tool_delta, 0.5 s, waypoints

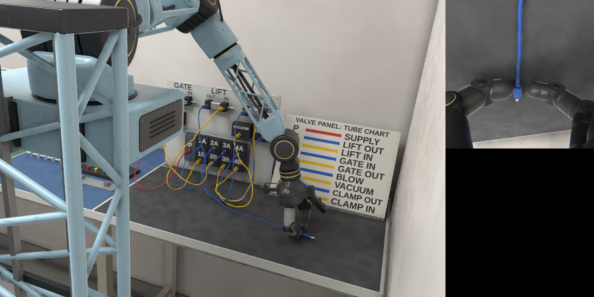R 279 664 1125, 27 96 -6, 52 -10 85, 15, tips 0 -21 157, 30 121 160, 0 18 159, -30 123 158. Camera 1528, 2 34 94, 100 -6 0

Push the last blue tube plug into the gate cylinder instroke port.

R503499514500500500499t500500502i500502499m500499501r500502499
